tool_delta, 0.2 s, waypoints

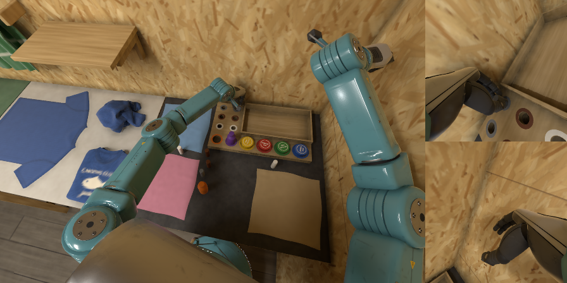R 352 378 404, 26 87 42, 93 -34 15, 58, tips 15 10 124, 21 83 126, 4 83 126. L 74 725 583, 2 100 2, -59 2 -81, 12, tips 15 -32 125, 21 -60 126, 4 -60 125. Base. Camera 781, -5 88 48, 100 6 0

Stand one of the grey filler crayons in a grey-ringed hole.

R500500500500500500501t500500500i500500500 L500500501500500500503t500502500i500498500m500498500 B500500500
